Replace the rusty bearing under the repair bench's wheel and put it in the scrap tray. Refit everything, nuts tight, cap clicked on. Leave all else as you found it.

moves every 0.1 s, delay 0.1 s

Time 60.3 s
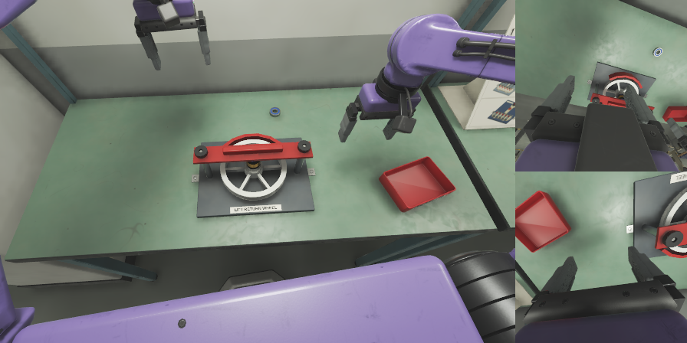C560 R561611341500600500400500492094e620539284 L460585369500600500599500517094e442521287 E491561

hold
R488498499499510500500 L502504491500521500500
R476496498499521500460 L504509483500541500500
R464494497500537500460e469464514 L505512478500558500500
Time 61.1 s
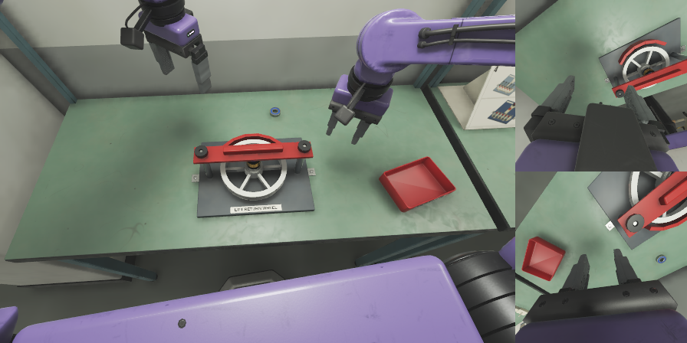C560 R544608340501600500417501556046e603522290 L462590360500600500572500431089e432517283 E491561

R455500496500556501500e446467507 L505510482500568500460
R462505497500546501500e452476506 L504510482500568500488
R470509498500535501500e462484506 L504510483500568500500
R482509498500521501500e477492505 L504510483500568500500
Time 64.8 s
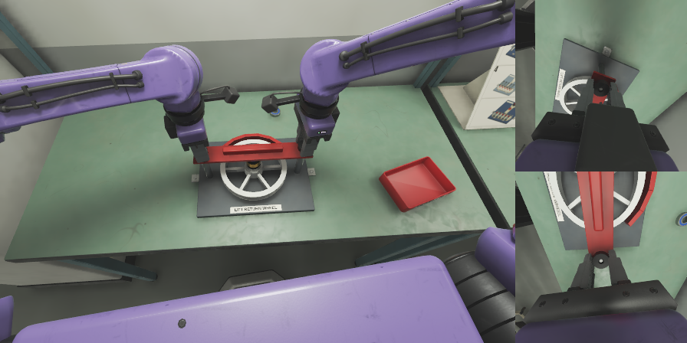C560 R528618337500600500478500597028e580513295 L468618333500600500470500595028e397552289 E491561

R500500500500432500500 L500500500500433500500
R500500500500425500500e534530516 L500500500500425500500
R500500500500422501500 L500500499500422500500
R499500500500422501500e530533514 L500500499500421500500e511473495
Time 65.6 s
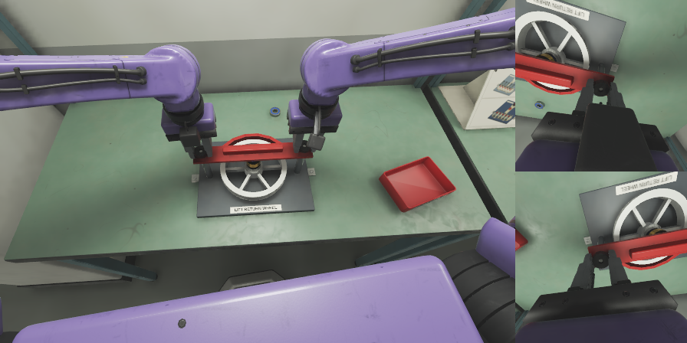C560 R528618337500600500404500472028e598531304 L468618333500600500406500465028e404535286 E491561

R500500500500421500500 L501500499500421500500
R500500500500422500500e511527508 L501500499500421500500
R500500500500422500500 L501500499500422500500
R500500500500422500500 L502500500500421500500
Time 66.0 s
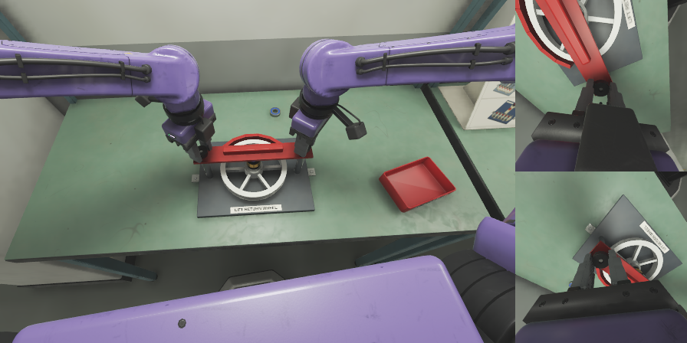C560 R528618337500600500463500407028e603540306 L468618333500600500470500405028e412525283 E491561

R500500500500421500500e508523506 L502500500500421500500e531473489
R500500500500421500500 L502500500500421500500
R500500500500421500500 L502500500500422500500
R500500500500421500500e505520504 L502500500500422500500
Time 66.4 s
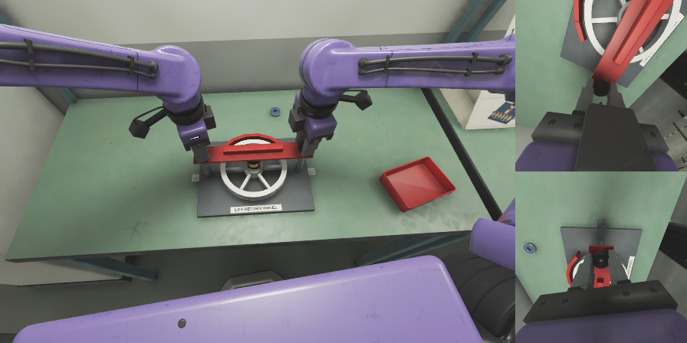C560 R528618337500600500539500408028e604545308 L468618333500600500546500411028e419518281 E491561

R500500500500421500500 L501500500500421500500
R500500500500422500500e503520504 L501500500500421500500
R500500499500422500500 L501500501500421500500
R500500499500422500500 L501500501500422500500e541490488
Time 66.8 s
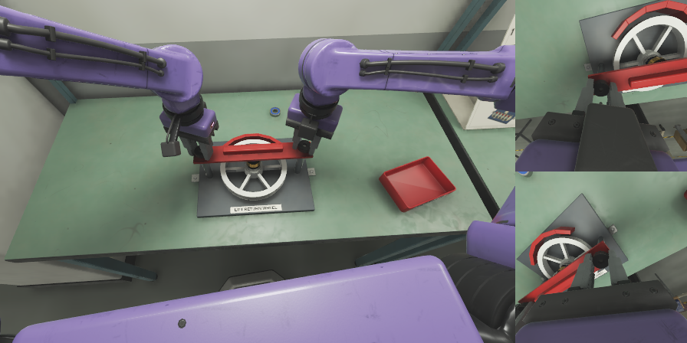C560 R528617337500600500599500484028e606553309 L468618333500600500600500492028e436510275 E491561

R500500499500421500500e502518503 L501500501500422500500
R500500500500425500513 L501500501500426500514e535496490
R500500500500446500500 L500500501500446501500
R500500500500470500500
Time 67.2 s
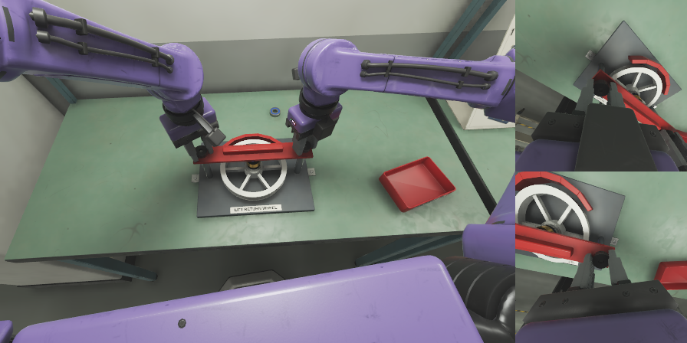C560 R527617337500600500576500566041e607558310 L468618333501600500570500571042e448509272 E491561

L500500500500489501500
R499500499500501500500 L500500499500501500500e496500500
R499500499500525500500 L500500499500525500500e483500504
R500500499500549500500 L500500499500549500500
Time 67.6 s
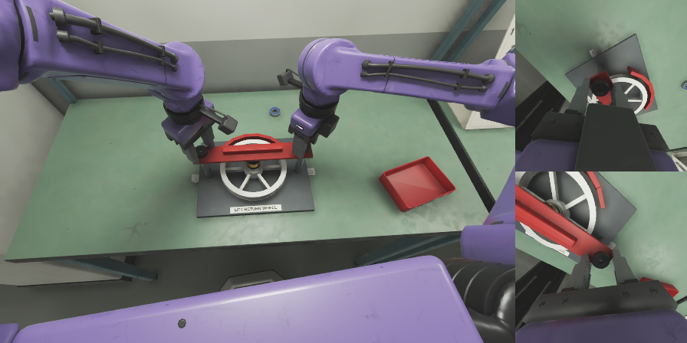C560 R528617337500600500565500576041e607558310 L468617333500600500559500580042e447509272 E491561

R500500500500568500500 L500500500500568500500
R500500500500575500500e497484498 L499500500500575500500
R500500500500578500500 L499500500500578500500
R500500500500578500500e496485498 L500500500500578500500
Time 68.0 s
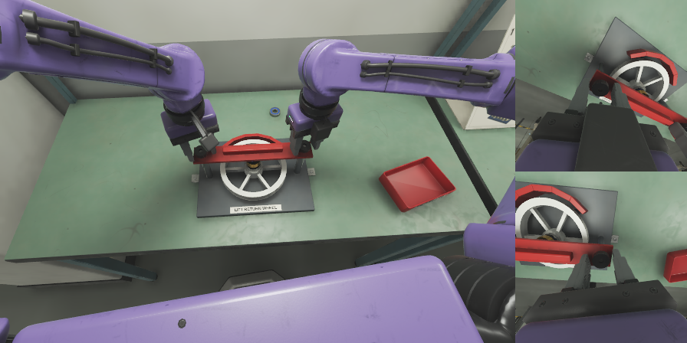C560 R528618337500600500599500512041e606553309 L468618333500600500598500519042e435511275 E491561

R500500500500579500500 L500500500500578500500
R500499500499579500500 L500500500500578500500e458521514
R500499500500579500500e495480496 L500499501500578500500
R500499500500578500500 L500500501500578500500
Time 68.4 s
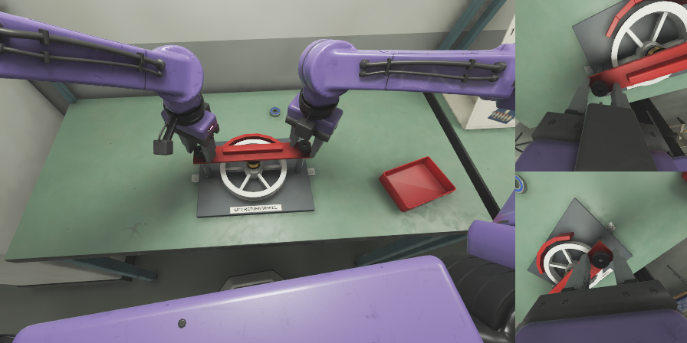C560 R527617337500600500571500430041e605547308 L468618333500600500576500435042e422517280 E491561

R500500500500578500500e493481496 L500500501500578500500
R500500500500579500500 L500500500500578500500
R500500500499579500500e491479495 L500500500500578500500
R500500500500579500500 L499500500500578500500
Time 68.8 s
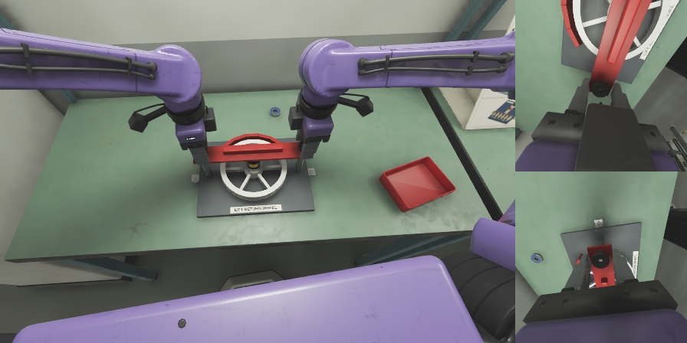C560 R527617337500600500489500401041e602540307 L468617333500600500497500400042e411526283 E491561

R500500500500579500500e489477494 L499500500500578500500e475531509
R500499500500578500500 L500500500500578500500
R500499500500578500500e486475492 L500500500500579500500
R500499500500578501500 L500500500500579500500
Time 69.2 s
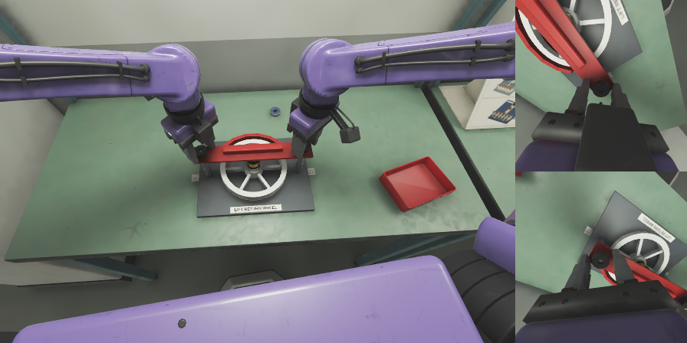C560 R528617337500600500422500437041e599534305 L468617333500600500427500431042e405533286 E491561

R500500500500579500500e481473490 L500500500500579500500e484530506
R500500500500579500500 L500500500500578500500
R500500500500579500500e475471488 L500500500500578499500
R500499500500578500500 L499500500500578500500
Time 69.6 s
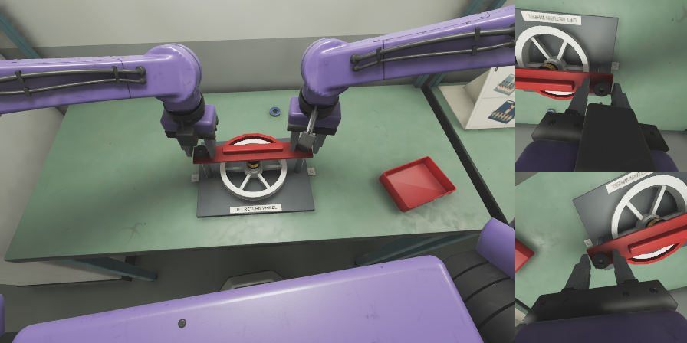C560 R527617337500600500406500533041e591522300 L468617333500600500403500526042e399545288 E491561

R500499500500578500500e470471485 L499500500500578500500e491528504
R500499500500574500500 L500500500500574500500
R500500501500554500500 L500500500500554500500
R500500501
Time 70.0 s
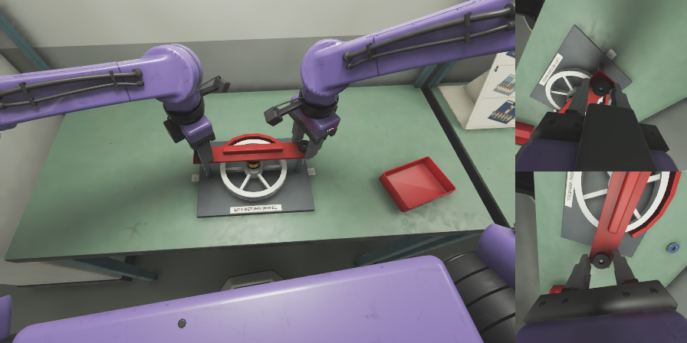C560 R527617337500600500464500593041e581513295 L468617333500600500457500590042e397553289 E491561

L500500500500511500500
hold
hold
R500500499500500500500
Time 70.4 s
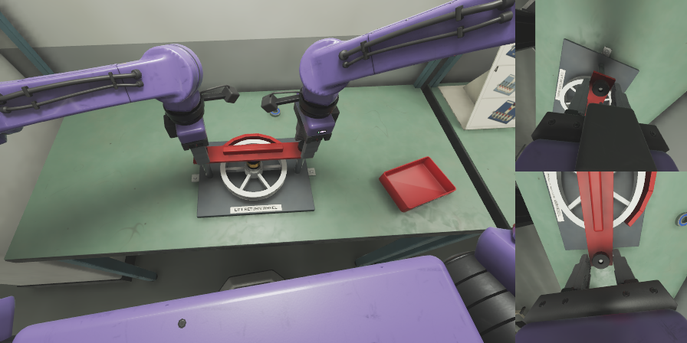C560 R527617337500600500480500598041e579512295 L468617333500600500473500596042e396554289 E491561

hold
R500500500500500500460 L500500499500500500460
R500500500500500500460 L500500499500500500460
R500500500500500500472 L500500500500500500466
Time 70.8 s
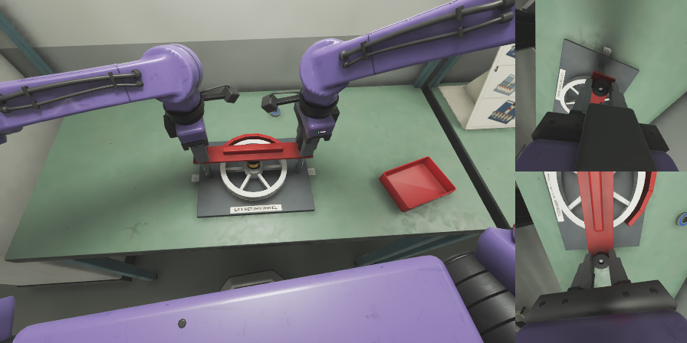C560 R527617337500600500480500598028e580512295 L468617333500600500473500596028e396554289 E491561

L500500500
R500500500500487500500e510506504 L500500500500487500500
R500500500500463500500 L500500500500463500500
R500500500500440500500e531523513 L500500500500440500500e505482497
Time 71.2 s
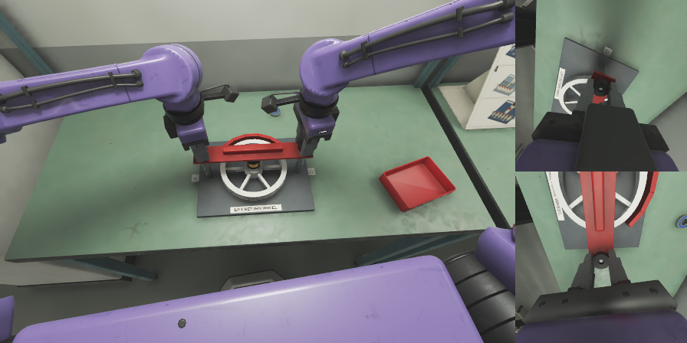C560 R527617337500600500467500594028e582514296 L468617333500600500460500592028e397552289 E491561

R500500500500428500500 L500500500500427500500
R500500500500423501500e533531515 L500500500500423500500
R500500500500422501500e530532514 L500500500500422500500
R500500500500422501500 L501500500500422500500
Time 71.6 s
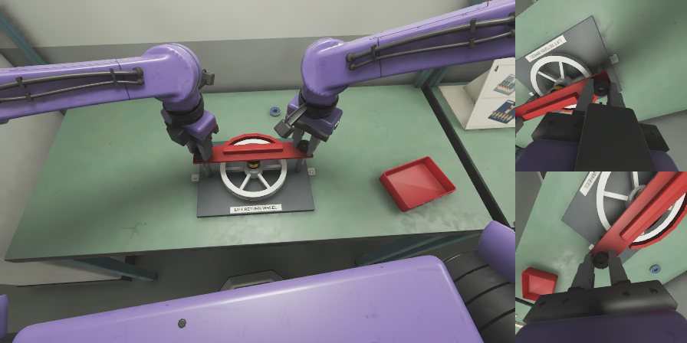C560 R528617337501600500412500547028e589520300 L468617333500600500409500541028e398546288 E491561

R500500500500422500500e524531512 L501500499500421500500e512473494
R500500500500422500500 L501500499500421500500
R499500500500421500500e518530510 L501500499500421500500
R499500500500421500500 L501500499500422500500
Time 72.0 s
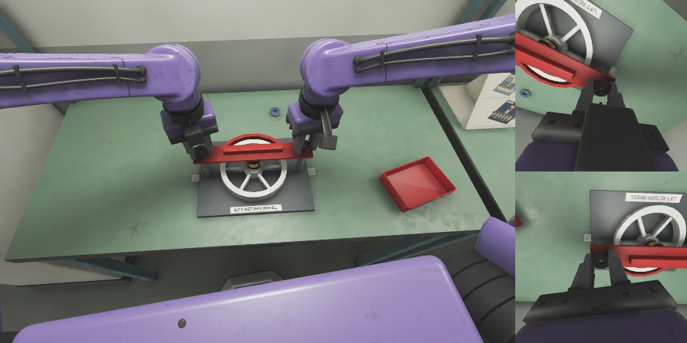C560 R528617337500600500413500451028e599533304 L468617333500600500417500444028e404535286 E491561

R499500500500421500500e513527508 L501500499500422500500e520472492
R499500500500422500500 L501500500500421500500
R499500500500422500500e509524507 L501500500500421500500
R499500500500422500500 L501500500500421500500
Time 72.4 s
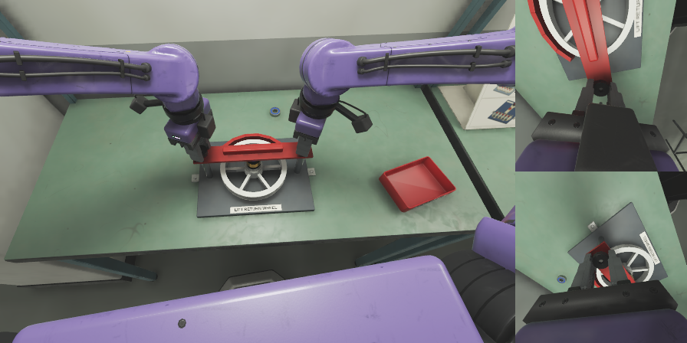C560 R528617337500600500484500401028e603541307 L468617333500600500492500400028e411525283 E491561

R499500500500421500500e507522506 L501500500500421500500e531473489
R499500500500421500500 L501500500500421500500
R499500499500421500500e504521505 L501500500500422500500
R499500499500421500500 L501500500500422500500
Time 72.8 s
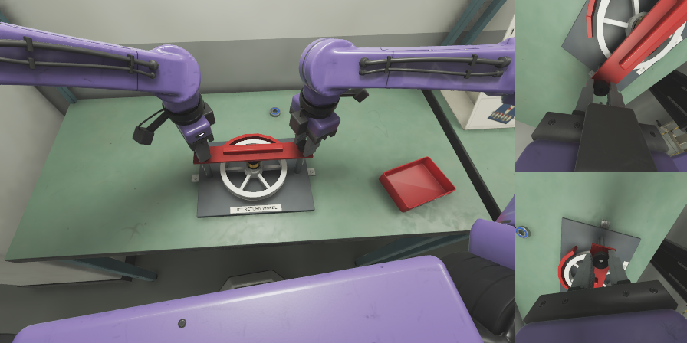C560 R528617337500600500567500426028e605548308 L468617333500600500573500432028e422516279 E491561

R499500499500421500500 L501500500500422500500
R499500499500421500500e503519504 L501500500500421500500e541484487
R499500499500421500500 L501500500500421500500
R500500499500422500500 L501500500500421500500
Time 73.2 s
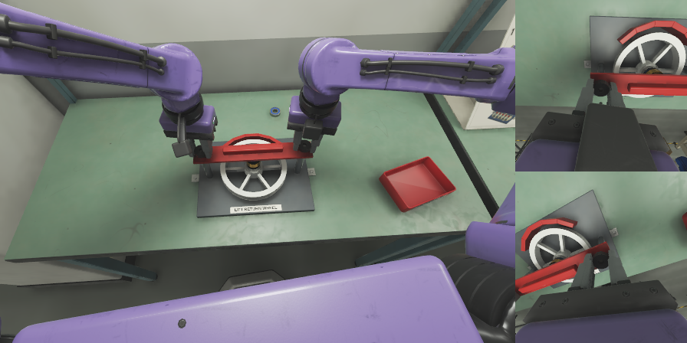C560 R528617337500600500600500507028e606554309 L468617333500600500599500514028e435510275 E491561

R500500499500422500500e502519503 L501500500500422501500
R500500499500435500514 L501500501500435501514
R500500499500458500500 L500500501500459501500
hold
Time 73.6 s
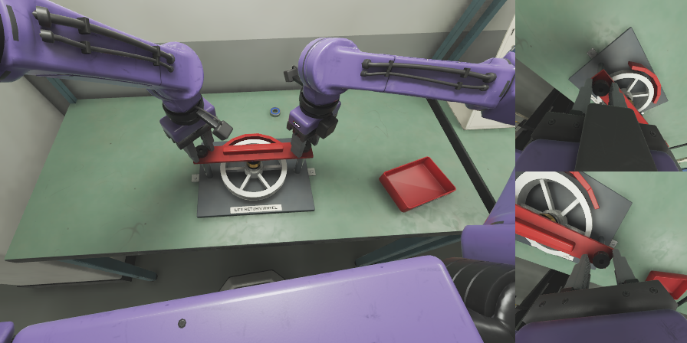C560 R528617337500600500571500570042e607558310 L468617333500600500565500576042e446509272 E491561

L499500500
R499500500500512500500 L499500499500512500500
R499500500500537500500 L500500499500537500500
R500499500500560500500 L501500499500560500500e465504510
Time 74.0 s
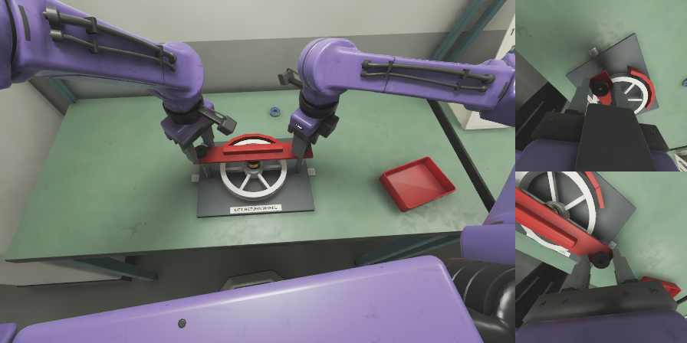C560 R528617337500600500574500568042e607558310 L468617333500600500568500573042e446509272 E491561

R500499500500573500500 L500500500500573500500
R500500500500577500500e499485497 L499500500500577500500
R500500500500578500500 L499500500500578500500
R500500500500578500500 L500500500500578500500
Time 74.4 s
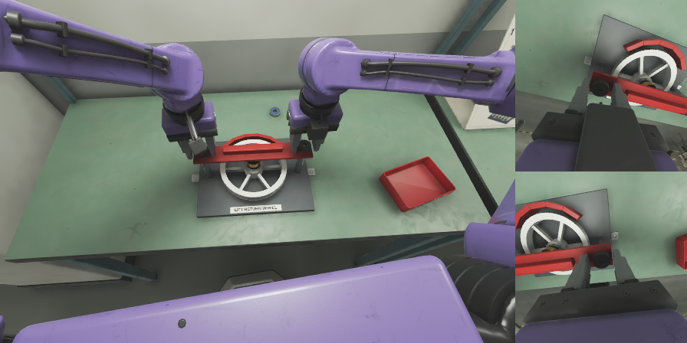C560 R528617337500600500599500490042e606553309 L468617333500600500600500497042e433511276 E491561

R500499500500579500500e496482497 L501500500500578500500e459520514
R500499500500579500500 L500500501500578500500
R500500500499579500500 L499500501500578500500
R500500500499578500500e494481496 L499499501500578500500
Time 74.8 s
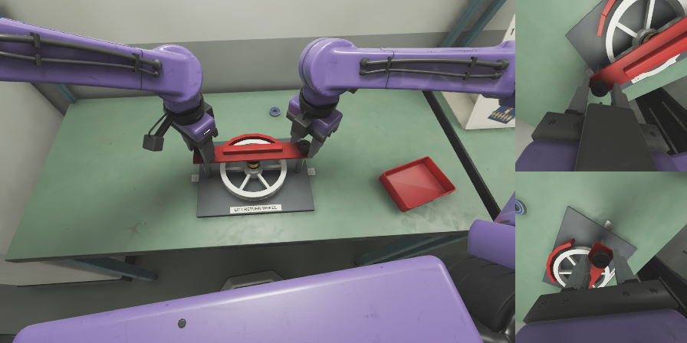C560 R527617337500600500554500416042e605546308 L468617333500600500560500420042e420518280 E491561

R500500500500578500500 L500499500500578500500
R500500500500579500500e492480496 L500500500500578500500e469529511
R500500500500579500500 L500500500500578500500
R500500500500579500500e490478494 L500500500500578500500
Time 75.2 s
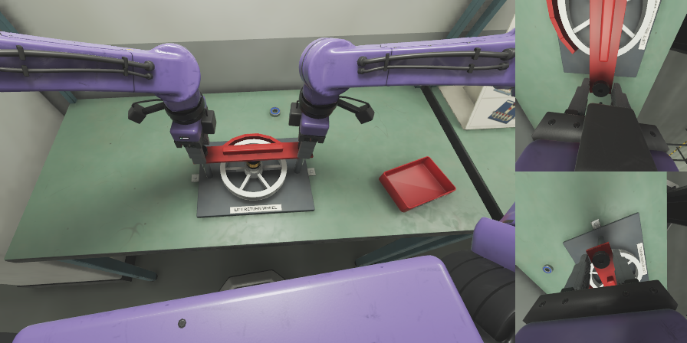C560 R527617337500600500468500405042e602539306 L468617333500600500475500403042e409527284 E491561

R500499500500578500500 L500500500500578500500
R500499499500578500500e487475492 L500500500500578499500e479531508
R500499500500578500500 L500500500500579499500
R500500500500579500500e483473491 L499500500500579499500
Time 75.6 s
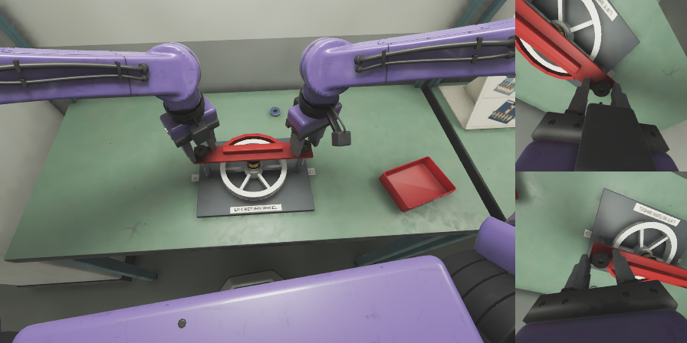C560 R527617337500600500406500466042e598531304 L468617333500600500409500460042e402537286 E491561

R500500500500579500500 L499500500500579500500
R500500500500579501500e479472488 L499501500501578500500e488529506
R500499500500579501500 L500500500500578500500
R500499500500578500500e472471486 L500500500500578500500e490529505
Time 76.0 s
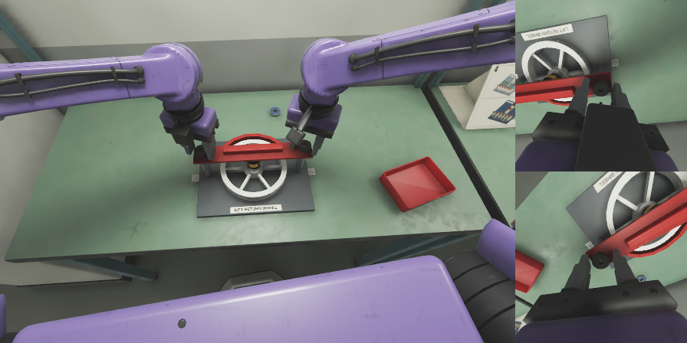C560 R527617337500600500410500543042e593524301 L468617333500600500407500536042e399544288 E491561

R500499500500578500500 L500500500500578500500
R500500500500565500460e473478487 L500501500500565500460
R500500501500541500460 L500500500500541500460
R501500500500519500460 L501500499500519500463
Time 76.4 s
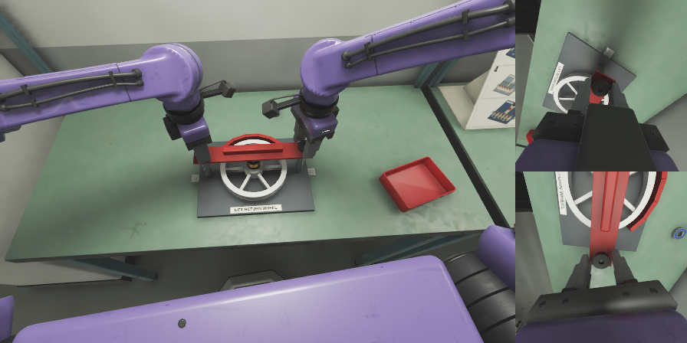C560 R528617337500600500475500597029e582513296 L468617333500600500468500595029e397554290 E491561

L500500500
R501500500500488500500 L500500500500488500500
R501500500500463500500e518513508 L500500500500463500500e502489498
R501500500500440500500 L500500500500440500500
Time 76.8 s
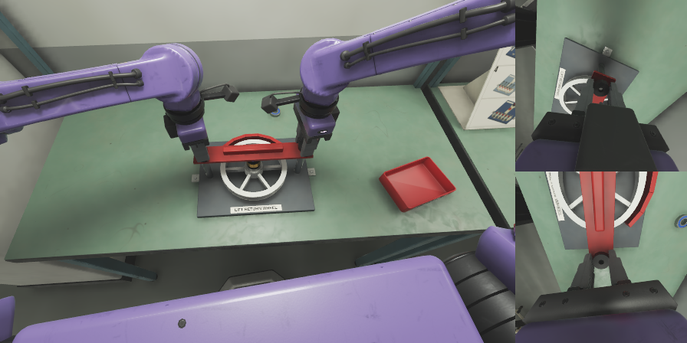C560 R528617337500600500467500594029e583514296 L468617333500600500460500592029e397553290 E491561

R501500500500427500500e532528515 L500500500500427500500e506477496
R500500500500423500500 L500500500500423500500
R500500500500422500500e530533514 L500500500500422500500e509474495
R500500500500422500500 L501500500500422500500
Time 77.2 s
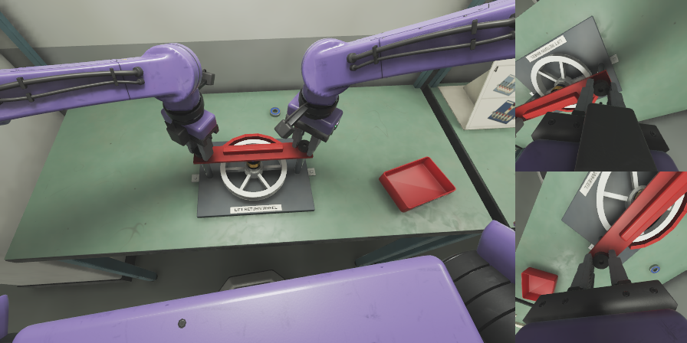C560 R528617337500600500412500548029e590521300 L468617333500600500409500541029e398547289 E491561

R500500501500422500500e523532512 L501500500500421500500e512473494
R500500501500421500500 L501500499500421500500
R500500501500421500500e516529510 L501500499500421500500
R499500501500421500500 L501500499500421500500
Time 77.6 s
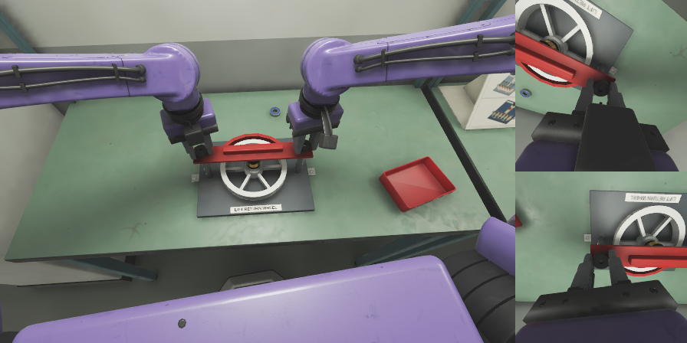C560 R528617337500600500408500461029e598531304 L468617333500600500411500454029e402538287 E491561

R499500500500422500500e512526508 L501500500500422500500e521471492
R499500500500422500500 L501500500500422500500
R499500500500422500500e509524507 L501500500500421500500e526472491
R499500500500421500500 L501500500500421500500
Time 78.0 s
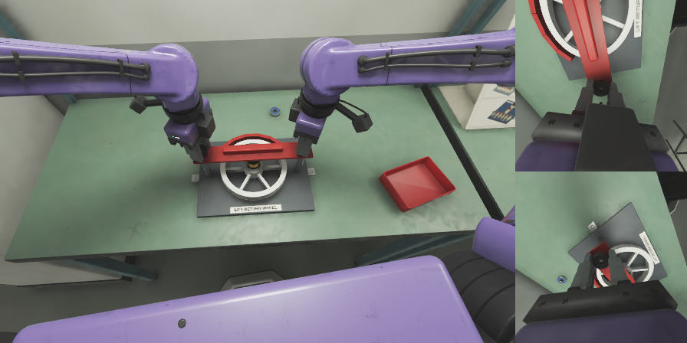C560 R528617337500600500473500404029e602539306 L468617333500600500480500402029e409528284 E491561

R499500500500421500500e507523506 L501500500500421500500
R499500500500421500500 L501500500500421500500
R499500499500421500500 L501500500500421500500e536477488
R499500499500421500500 L501500500500422500500
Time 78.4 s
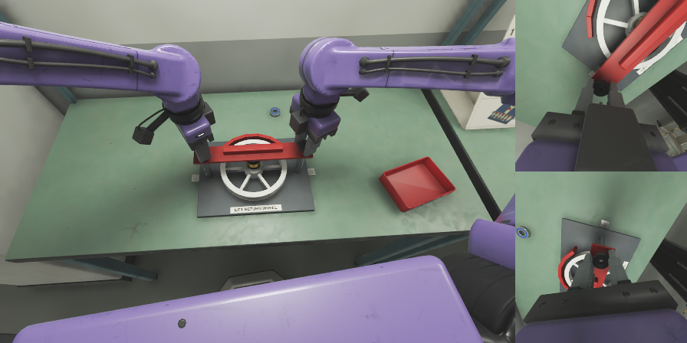C560 R528617337500600500567500426029e605548308 L468617333500600500573500432029e422516279 E491561

R499500499500421500500e505519503 L501500500500422500500
R499500499500421500500 L501500500500422500500
R499500499500421500500e502519504 L501500500500421500500
R499500499500421500500 L501500500500421500500
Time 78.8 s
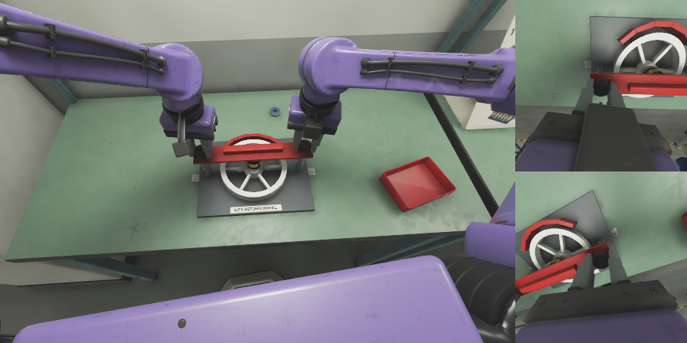C560 R528617337500600500600500507029e606554309 L468617333500600500599500514029e435510275 E491561

R500500499500421500500 L501500500500421500500
R500500499500435500500e502515502 L501500501500435500500
R500500499500459500500 L501500501500459500500
R500500499500481500500
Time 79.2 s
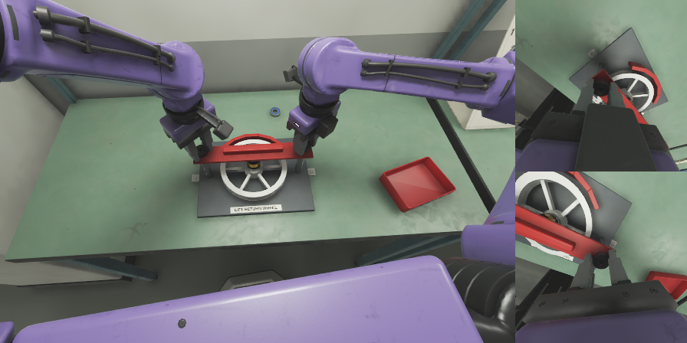C560 R527617337500600500568500573029e607559310 L468617333500600500562500579029e448508271 E491561

hold
L500500500
hold
R501500499500500500513 L500500500500501500513
